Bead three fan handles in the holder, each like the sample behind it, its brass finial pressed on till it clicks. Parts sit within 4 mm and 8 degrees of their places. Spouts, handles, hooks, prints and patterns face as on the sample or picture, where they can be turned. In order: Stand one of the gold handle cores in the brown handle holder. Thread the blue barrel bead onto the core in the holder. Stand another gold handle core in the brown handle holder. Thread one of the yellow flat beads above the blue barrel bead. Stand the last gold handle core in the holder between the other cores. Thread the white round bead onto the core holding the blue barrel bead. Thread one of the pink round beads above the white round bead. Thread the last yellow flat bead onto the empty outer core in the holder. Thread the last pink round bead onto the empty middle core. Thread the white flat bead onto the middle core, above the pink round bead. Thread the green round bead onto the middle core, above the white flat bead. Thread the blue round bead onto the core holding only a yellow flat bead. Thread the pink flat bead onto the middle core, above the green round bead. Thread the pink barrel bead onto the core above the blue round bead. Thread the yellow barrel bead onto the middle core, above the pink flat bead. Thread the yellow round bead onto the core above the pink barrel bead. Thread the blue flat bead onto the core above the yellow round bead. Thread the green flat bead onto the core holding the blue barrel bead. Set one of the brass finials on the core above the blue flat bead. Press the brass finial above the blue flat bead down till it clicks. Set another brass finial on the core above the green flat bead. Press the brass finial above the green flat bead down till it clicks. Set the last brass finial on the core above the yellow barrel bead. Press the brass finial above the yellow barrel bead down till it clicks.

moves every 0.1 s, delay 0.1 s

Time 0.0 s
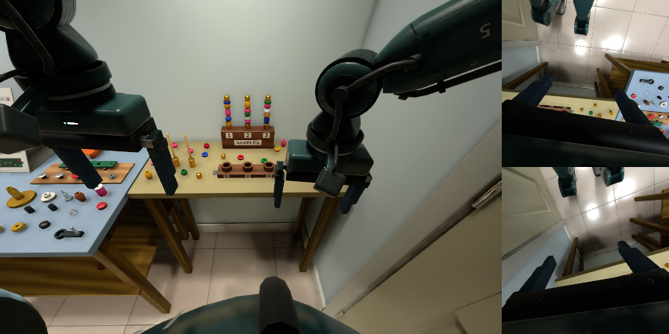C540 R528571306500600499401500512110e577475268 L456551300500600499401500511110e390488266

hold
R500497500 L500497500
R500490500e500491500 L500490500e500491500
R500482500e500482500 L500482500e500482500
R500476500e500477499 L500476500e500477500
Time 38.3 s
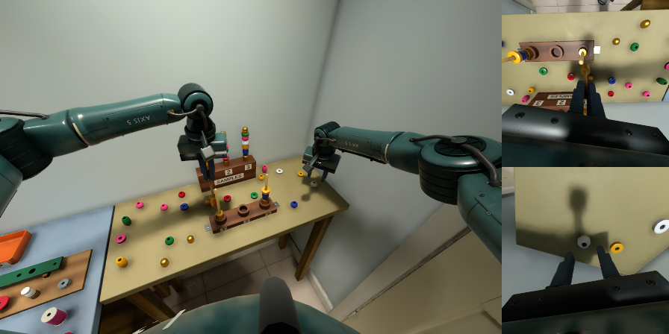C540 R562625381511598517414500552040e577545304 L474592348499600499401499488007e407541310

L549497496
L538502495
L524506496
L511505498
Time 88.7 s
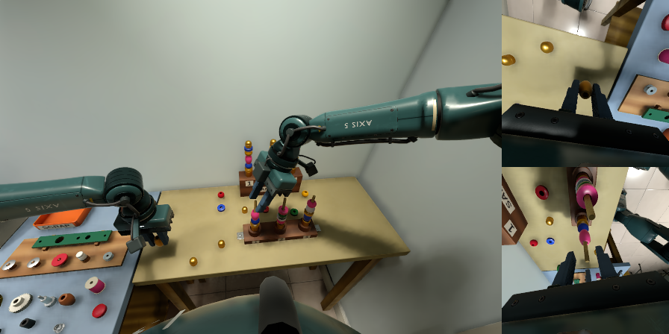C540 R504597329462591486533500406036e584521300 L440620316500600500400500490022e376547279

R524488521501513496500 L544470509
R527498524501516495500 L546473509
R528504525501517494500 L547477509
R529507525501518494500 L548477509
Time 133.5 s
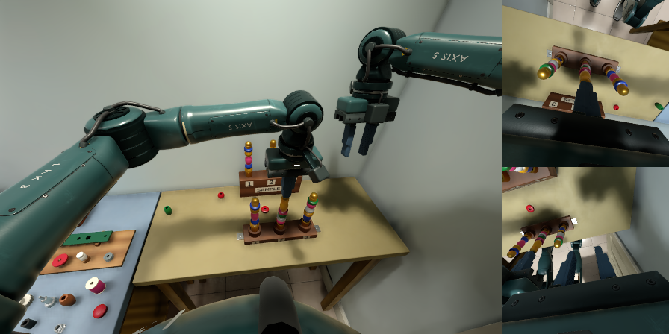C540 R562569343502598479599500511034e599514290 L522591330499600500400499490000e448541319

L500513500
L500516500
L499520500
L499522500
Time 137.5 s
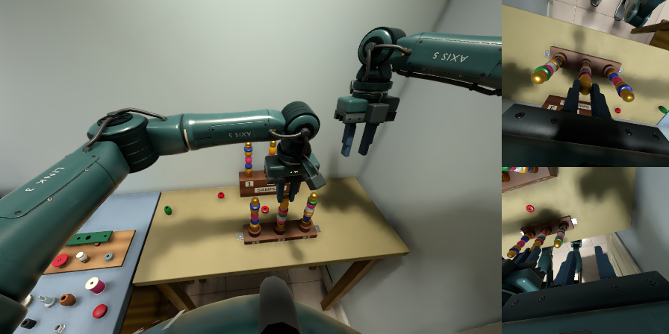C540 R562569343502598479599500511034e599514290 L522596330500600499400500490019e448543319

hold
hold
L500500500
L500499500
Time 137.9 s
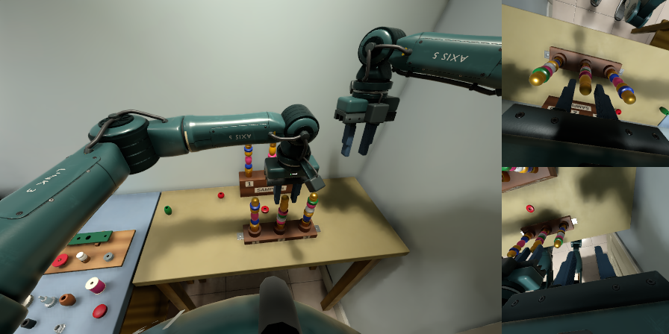C540 R562569343502598479599500511034e599514290 L522597330500600499400500490033e448544319

L499492499
L498484496
L493474488
L488468480
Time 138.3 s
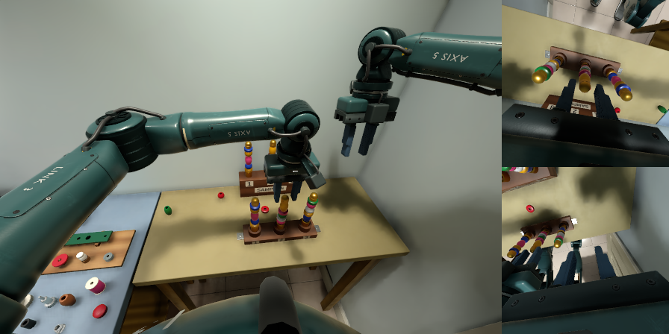C540 R562569343502598479599500511034e599514290 L522594330500600499400500490033e447542319

L484464474
L482465470
L482466469
L483470471e486473497
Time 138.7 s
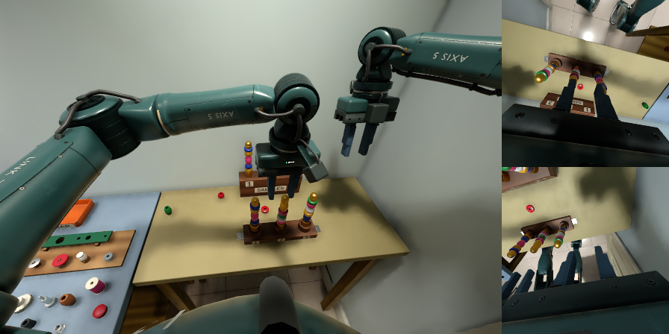C540 R562569343502598479599500511034e599515290 L515579319500600500400500490033e441536319

L486477477e488473496
L491485484
L496493492
hold
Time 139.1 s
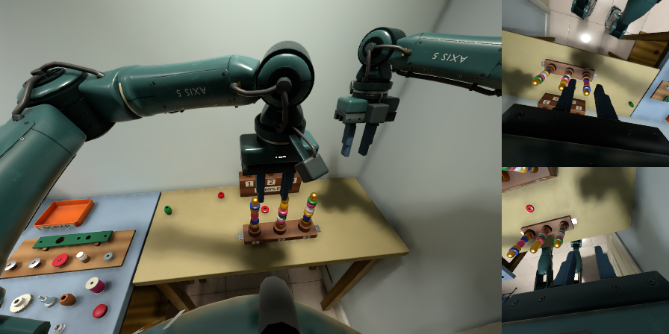C540 R562569343502598479599500511034e599514290 L510569310500600500400500490033e436526318

hold
hold
hold
hold
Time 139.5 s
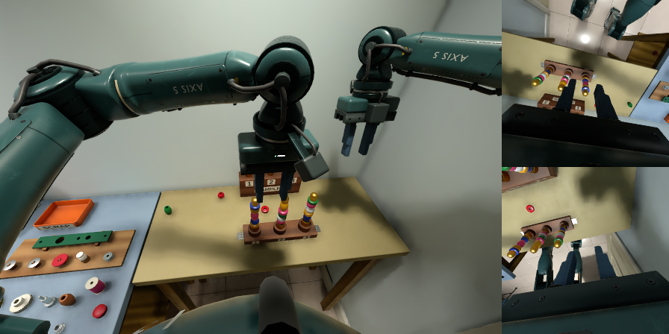C540 R562569343502598479599500511034e599514290 L509568309500600499400500490033e436526318

hold
hold
hold
hold
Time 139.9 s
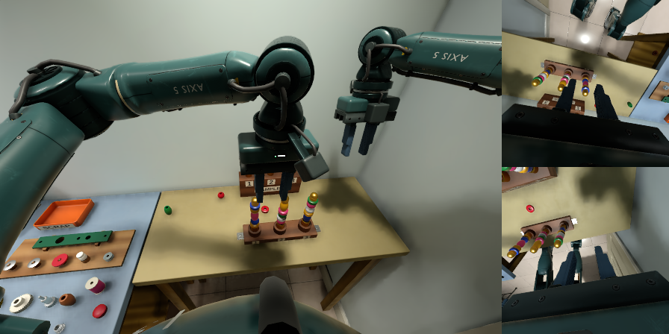C540 R562569343502598479599500511034e599514290 L509568309500600499400500490033e436526318

done
